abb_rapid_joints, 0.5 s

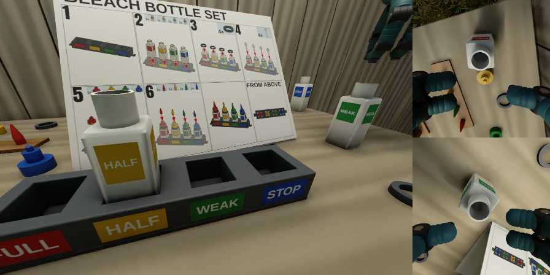R joints 122 88 -85 108 109 -90 -101, 474 -295 161, -3 3 -100, -83 55 4, 44, tips 0 -31 130, 12 30 131, -12 30 131. L joints 115 87 -84 46 -80 101 -19, 526 602 187, -3 0 -100, 100 -7 -3, 44, tips 0 31 129, 12 -30 130, -12 -30 130. Torso joints 389. Base. Head 0 25. Camera 188 0 147, 91 0 -42, 0 -100 0
T_ROB_R: MoveAbsJ [122.2,88.4,-85.0,107.7,109.4,-89.8,-100.9], vmax, fine, tool0;
T_ROB_R: g_MoveTo 43.9;
T_ROB_R: Set_thumb [0.0,-31.0,130.0];
T_ROB_R: Set_index [11.5,29.6,131.0];
T_ROB_R: Set_middle [-11.5,30.3,131.1];
T_ROB_L: MoveAbsJ [114.9,87.5,-83.7,45.9,-79.9,100.9,-19.2], vmax, fine, tool0;
T_ROB_L: g_MoveTo 44.2;
T_ROB_L: Set_thumb [0.0,31.5,129.3];
T_ROB_L: Set_index [11.5,-29.8,130.2];
T_ROB_L: Set_middle [-11.5,-29.8,130.2];
Set_torso [389.0];
Set_base [0.0,0.0,0.0];
Set_head [0.0,24.5];

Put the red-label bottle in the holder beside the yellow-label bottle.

T_ROB_R: MoveAbsJ [120.9,88.0,-88.4,108.8,107.5,-85.4,-101.4], vmax, fine, tool0;
T_ROB_R: g_MoveTo 37.3;
T_ROB_R: Set_thumb [0.0,-28.1,129.0];
T_ROB_R: Set_index [11.5,27.9,130.0];
T_ROB_R: Set_middle [-11.5,28.6,130.1];
T_ROB_L: MoveAbsJ [114.7,87.5,-83.7,46.0,-79.8,100.8,-19.2], vmax, fine, tool0;
T_ROB_L: g_MoveTo 44.4;
T_ROB_L: Set_thumb [0.0,31.5,129.2];
T_ROB_L: Set_index [11.5,-30.1,130.3];
T_ROB_L: Set_middle [-11.5,-30.1,130.3];
Set_torso [389.9];
Set_base [0.0,-0.2,0.0];
